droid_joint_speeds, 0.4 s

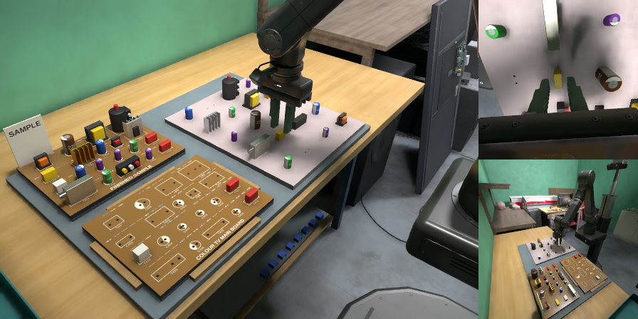R joints -13 42 97 0 42 -76, 511 37 825, -1 0 -100, 100 -1 -1, 26. Torso joints 417. Camera 112 680 1291, 50 -62 -60, -77 -64 1

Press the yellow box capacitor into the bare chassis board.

[0.00, 0.07, 0.01, 0.00, -0.08, 0.00, 0.77, 0.000]
